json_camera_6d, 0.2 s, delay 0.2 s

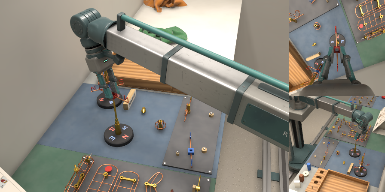R -104 -14 1016, 27 86 43, -63 50 -60, 17. Base. Camera 784, -5 -79 -61
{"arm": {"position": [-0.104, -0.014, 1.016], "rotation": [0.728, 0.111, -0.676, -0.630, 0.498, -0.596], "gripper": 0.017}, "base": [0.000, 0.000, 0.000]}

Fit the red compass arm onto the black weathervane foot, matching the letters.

{"arm": {"position": [-0.100, 0.023, 1.039], "rotation": [0.719, 0.109, -0.686, -0.638, 0.495, -0.590], "gripper": 0.009}, "base": [0.000, 0.000, 0.000]}
